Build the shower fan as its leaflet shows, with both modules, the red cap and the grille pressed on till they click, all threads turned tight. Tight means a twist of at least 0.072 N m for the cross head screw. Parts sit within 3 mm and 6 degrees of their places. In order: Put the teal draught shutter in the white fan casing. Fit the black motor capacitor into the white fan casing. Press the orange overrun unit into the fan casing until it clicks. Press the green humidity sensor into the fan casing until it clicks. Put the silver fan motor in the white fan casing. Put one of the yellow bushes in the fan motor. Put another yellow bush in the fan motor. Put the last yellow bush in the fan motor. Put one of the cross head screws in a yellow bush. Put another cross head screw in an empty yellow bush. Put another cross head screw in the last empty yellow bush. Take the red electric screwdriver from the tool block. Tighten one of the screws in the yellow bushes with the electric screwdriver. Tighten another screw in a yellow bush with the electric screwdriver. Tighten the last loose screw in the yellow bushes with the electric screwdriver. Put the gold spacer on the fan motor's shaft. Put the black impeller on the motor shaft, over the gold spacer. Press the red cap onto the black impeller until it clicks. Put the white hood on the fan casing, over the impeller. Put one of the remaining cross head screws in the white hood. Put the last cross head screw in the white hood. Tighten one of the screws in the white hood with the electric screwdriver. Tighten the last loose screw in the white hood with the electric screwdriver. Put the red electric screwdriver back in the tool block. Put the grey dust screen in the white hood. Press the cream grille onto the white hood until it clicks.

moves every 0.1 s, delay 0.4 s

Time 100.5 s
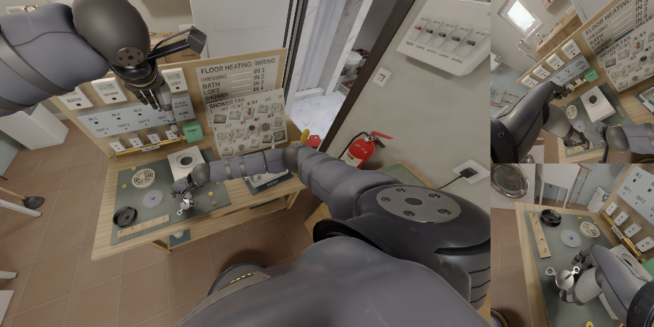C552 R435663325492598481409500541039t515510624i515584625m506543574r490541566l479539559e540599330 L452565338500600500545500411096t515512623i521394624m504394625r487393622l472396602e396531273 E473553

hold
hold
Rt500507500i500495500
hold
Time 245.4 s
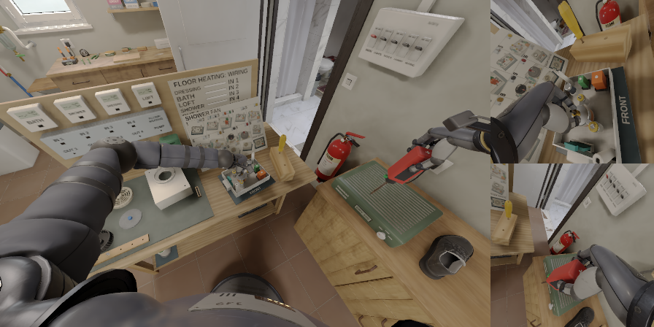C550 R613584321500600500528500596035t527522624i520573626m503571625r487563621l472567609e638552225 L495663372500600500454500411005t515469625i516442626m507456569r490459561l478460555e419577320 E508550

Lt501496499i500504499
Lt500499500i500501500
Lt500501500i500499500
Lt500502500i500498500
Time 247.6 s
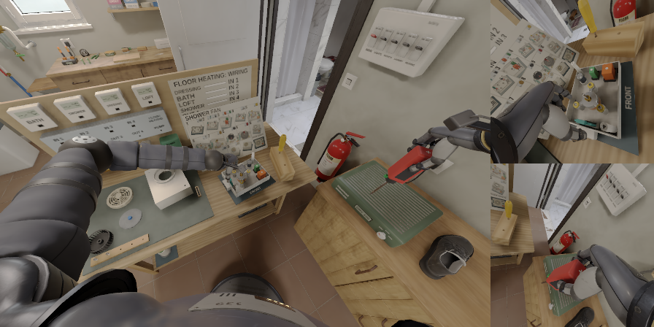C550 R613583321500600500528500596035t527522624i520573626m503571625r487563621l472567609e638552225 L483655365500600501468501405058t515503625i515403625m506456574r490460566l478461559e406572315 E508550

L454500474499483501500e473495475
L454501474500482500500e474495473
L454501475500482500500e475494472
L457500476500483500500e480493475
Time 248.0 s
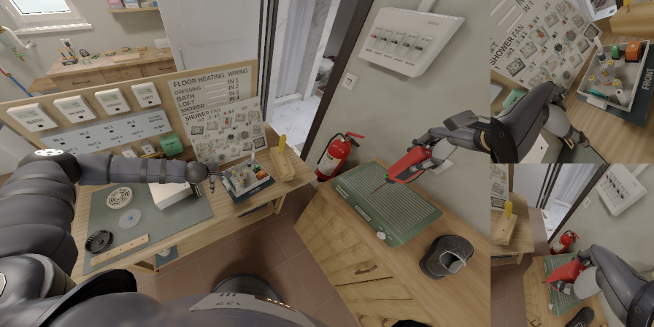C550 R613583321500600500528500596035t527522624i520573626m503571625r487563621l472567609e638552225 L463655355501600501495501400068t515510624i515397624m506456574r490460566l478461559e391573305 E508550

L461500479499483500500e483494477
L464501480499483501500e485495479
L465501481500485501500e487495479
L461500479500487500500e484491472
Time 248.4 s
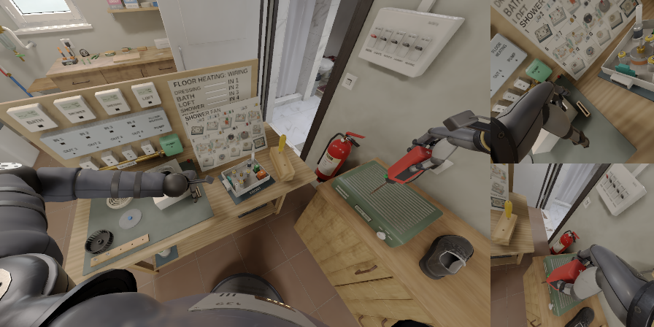C550 R613584321500600500528500596035t527522624i520573626m503571625r487563621l472567609e638552225 L443655344500600501521501402068t515510624i515397624m506456574r490460566l478461559e380571293 E508550

L456500476499488500500e482486467
L453501474500489500500e483483465
L454502474500488500500
L461502478500486500500
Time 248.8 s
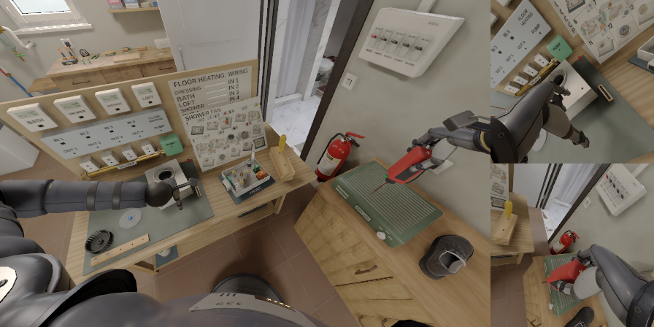C550 R613584321500600500528500596035t527522624i520573626m503571625r487563621l472567609e638552225 L427655335500600501544501410068t515510624i515397624m506456574r490460566l478461559e373568283 E508550

L467503482500484500500
L464505481499483500500
L457506477499482501500
L454506474500482501500
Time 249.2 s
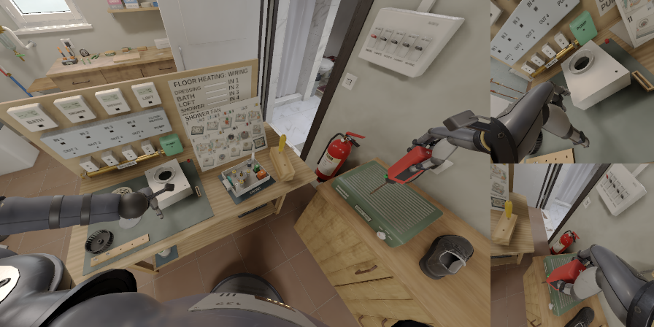C550 R613583321500600500528500596035t527522624i520573626m503571625r487563621l472567609e638552225 L407655325500600500560500420068t515510624i515397624m506456574r490460566l478461559e366562269 E508550

L453505473500482500500
L453505474500482500500
L454506475500483500500
L456505477500484500500
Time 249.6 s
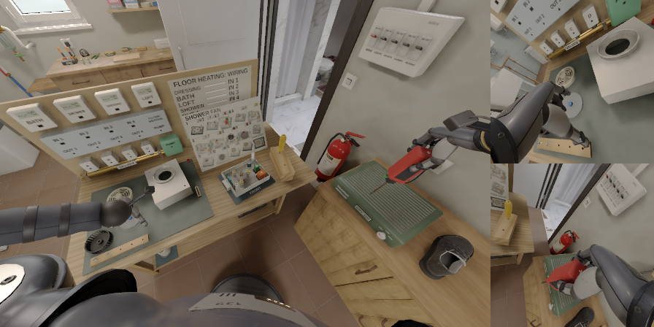C550 R613584321500600500528500596035t527522624i520573626m503571625r487563621l472567609e638552225 L391657316500600500578500438068t515510624i515397624m506456574r490460566l478461559e363557260 E508550

L460505478500485500500
L469504483500488500500
L478502488500492500500
L489501493499496500500
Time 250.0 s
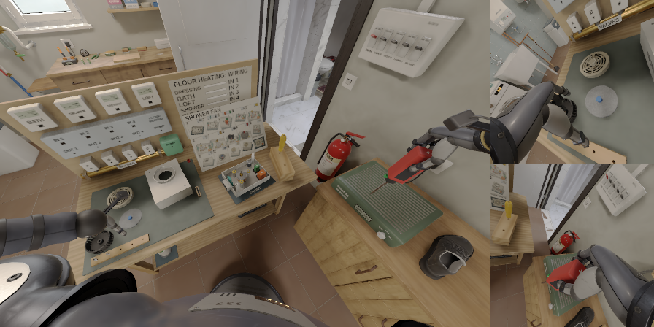C550 R613583321500600500528500596035t527522624i520573626m503571625r487563621l472567609e638552225 L371660305500600500592500460068t515510624i515397624m506456574r490460566l478461559e362552252 E508550

hold
L500500500500500501500
hold
hold
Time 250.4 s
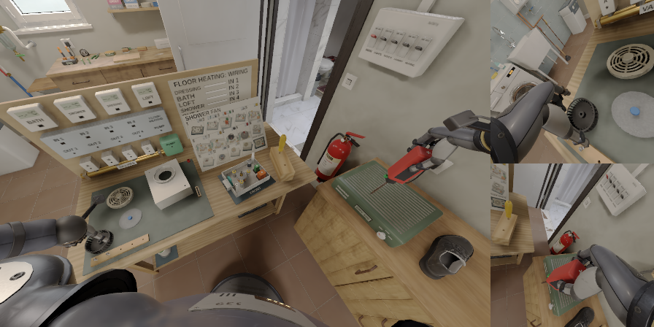C550 R613583321500600500528500596035t527522624i520573626m503571625r487563621l472567609e638552225 L357662297500600500597500477068t515510624i515397624m506456574r490460566l478461559e362549247 E508550

hold
hold
L498508500
L497515501500499500500
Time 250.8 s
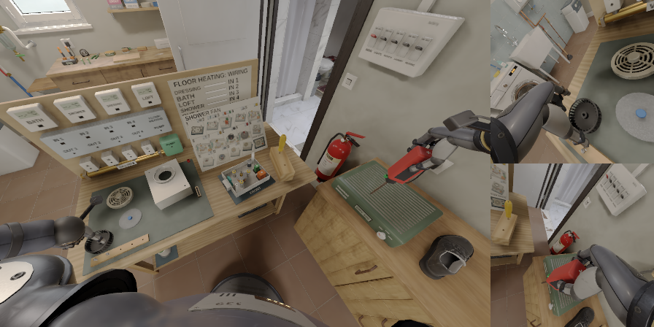C550 R613583321500600500528500596035t527522624i520573626m503571625r487563621l472567609e638552225 L356662296500600500598500478068t515510624i515397624m506456574r490460566l478461559e362549247 E508550

L498518501
L499516500
L500513500
L501509500
L500505499
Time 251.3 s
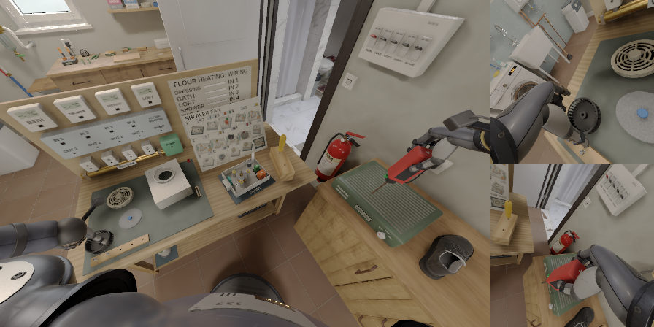C550 R613583321500600500528500596035t527522624i520573626m503571625r487563621l472567609e638552225 L355665297500600500598500479068t515510624i515397624m506456574r490460566l478461559e362551250 E508550

hold
hold
Lt500494501i500504501
Li500505501
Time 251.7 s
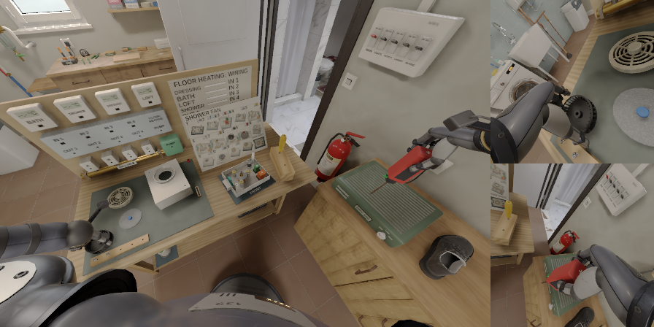C550 R613583321500600500528500596035t527522624i520573626m503571625r487563621l472567609e638552225 L355671297500600500598500479068t515510624i515397624m506456574r490460566l478461559e362554254 E508550

Lt500495500i500506500
Lt500497500i500505500
Lt500497500i500505500
Lt500496500i500506500
Lt500497501i500504501
Lt499492501i500507501m500500497r500499498l501500498
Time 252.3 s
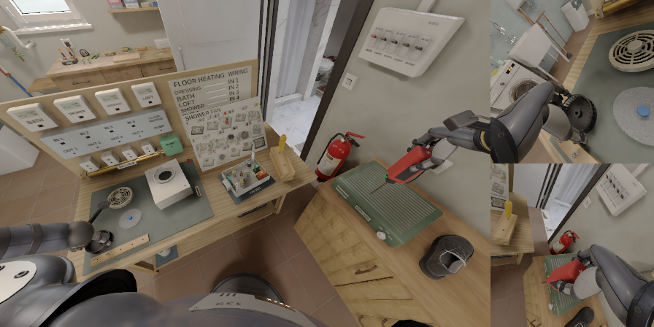C550 R613583321500600500528500596035t527522624i520573626m503571625r487563621l472567609e638552225 L355671297500600500598500479058t516503625i515403625m506456574r490460566l478461559e362555255 E508550

Lt499491501i500508501r500500497
Lt500491501m500500497r500500497l501500497
Li500508501m500500497r500500497
Lm500500497r500500497l501500498
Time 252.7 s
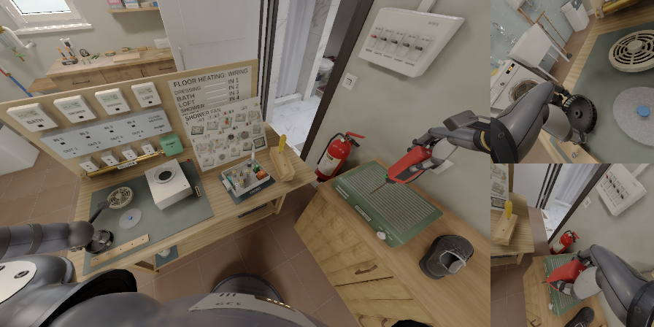C550 R613583321500600500528500596035t527522624i520573626m503571625r487563621l472567609e638552225 L355671297500600500598500479057t516503625i515406625m506456574r490460566l478461559e362555255 E508550

Lm500500497r500500497l500500498
L500498500
L502490501m500500497r500499497l500500498
L506481503500501499500
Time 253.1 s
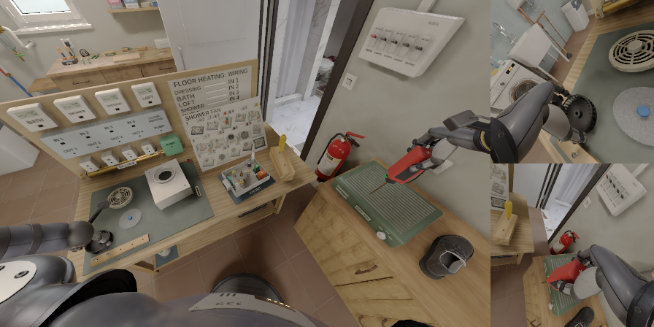C550 R613583321500600500528500596035t527522624i520573626m503571625r487563621l472567609e638552225 L355671297500600500598500479056t515502625i515406625m506456570r490460562l479461556e362555255 E508550

L515479508500504500500m500500497r500499498l500499498
L526483514500508500500
L536485520500511500500m500499498r500499498
L542486523500512500500l500499499
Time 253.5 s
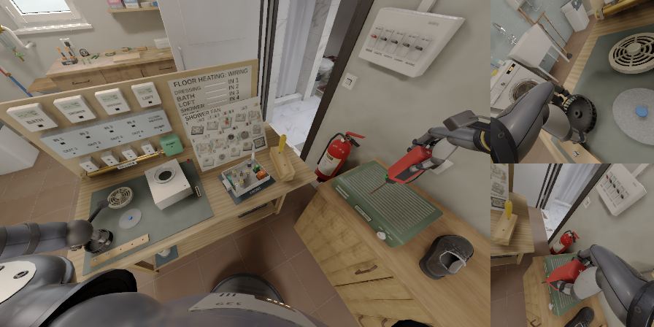C550 R613583321500600500528500596035t527522624i520573626m503571625r487563621l472567609e638552225 L356668297500600500598500479055t515501625i515406626m506456566r490460559l479460554e362554253 E508550

L544487524500512500500
L544487524500512500500t501492501r499498499l500499499
L545487524500511500500
L545488524500510499500
